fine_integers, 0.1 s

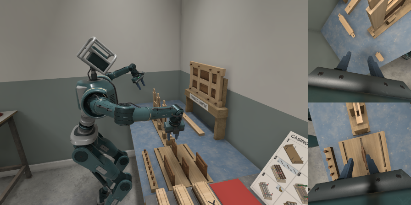R 464 -337 139, 0 31 -95, 100 -1 0, 38. L 407 399 288, 40 10 -91, -74 -55 -39, 50. Base. Camera 164 -1221 692, 20 92 -33, 97 -23 -3
46450,-33704,13871,-20637,-20355,-3303,3768,40701,39854,28778,-24983,13100,-4622,5043,0,0,0

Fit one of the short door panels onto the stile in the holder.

46445,-33701,13473,-20650,-20410,-3330,3768,40690,39864,28803,-24984,13101,-4630,5043,3,1,0
